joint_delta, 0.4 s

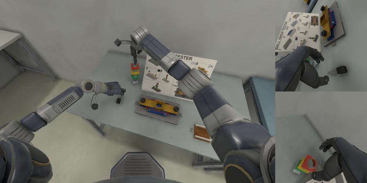R joints -4 71 -56 44 33 -66 33, 694 21 242, -1 0 -100, 99 15 -1, 70, tips 15 4 124, 23 89 125, 6 89 125, -10 40 66, -21 39 59. L joints 58 52 -97 86 80 -43 -71, 511 133 101, 37 -1 -93, -11 99 -6, 46, tips 15 -16 124, 23 -77 126, 6 -77 125, -10 -40 66, -21 -39 59. Torso joints 685. Base. Head 0 56. Camera 106 2 734, 56 0 -83, 0 -100 0

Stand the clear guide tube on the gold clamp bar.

R501495498502496505504501t501500500i500500500m500500500r500500500l500500500 L478485520421612430207501t500500500i500500500m500500500r500500499l500500500 B500500500
